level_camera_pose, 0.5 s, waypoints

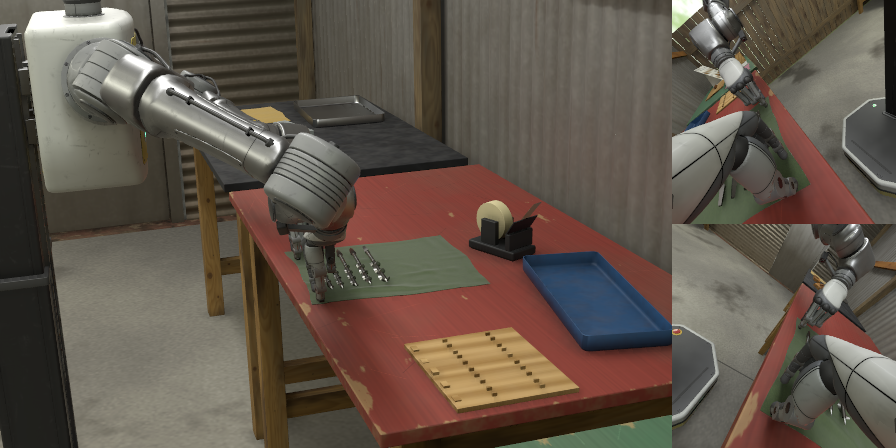R -62 664 1677, 0 100 0, -18 0 98, 18, tips 15 27 134, 16 74 135, 7 47 80, -11 43 72. L -112 664 1908, 0 100 -1, -19 1 98, 17, tips 15 -27 134, 16 -74 135, 7 -47 80, -11 -43 72. Base. Camera 680, -1 31 95, 100 4 0
R484666669500600500482500598018t500500500i500500500m500500500r500500500 L472666727500600499481501598017t500500500i500500500m500500500r500500500 B500500500

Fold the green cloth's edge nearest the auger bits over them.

R484667671500600500482500598009t501505500i500494500 L472666726500600500481500598007t502492500i500506500m500501499r499500499
